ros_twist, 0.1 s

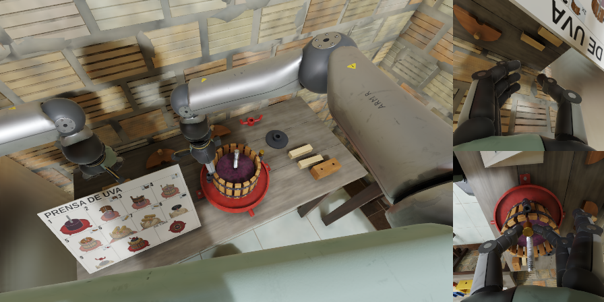R 489 0 231, 5 -8 -100, 96 26 3, 12, tips 0 -17 144, 23 78 145, 0 13 146, -23 78 145. L 502 332 272, 31 28 -91, -67 75 0, 27, tips 0 23 145, 23 -22 146, 0 -21 147, -23 -21 147. Base. Camera 125 -8 872, 54 -8 -84, -15 -99 0

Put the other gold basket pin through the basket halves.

right_twist: {linear: {x: -0.006, y: 0.030, z: -0.030}, angular: {x: -0.16, y: 0.11, z: 0.00}}
right_gripper: {position: 0.000}
right_thumb: {thumb_x: 0.000, thumb_y: 0.000, thumb_z: 0.000}
right_index: {index_x: 0.000, index_y: 0.000, index_z: 0.000}
right_middle: {middle_x: 0.000, middle_y: 0.000, middle_z: 0.000}
right_ring: {ring_x: 0.000, ring_y: 0.000, ring_z: 0.000}
left_twist: {linear: {x: 0.000, y: 0.000, z: 0.000}, angular: {x: 0.00, y: 0.00, z: 0.00}}
left_gripper: {position: 0.028}
left_thumb: {thumb_x: 0.000, thumb_y: 0.000, thumb_z: 0.000}
left_index: {index_x: 0.000, index_y: 0.000, index_z: 0.000}
left_middle: {middle_x: 0.000, middle_y: 0.000, middle_z: 0.000}
left_ring: {ring_x: 0.000, ring_y: 0.000, ring_z: 0.000}
cmd_vel: {linear: {x: 0.000, y: 0.000}, angular: {z: 0.00}}
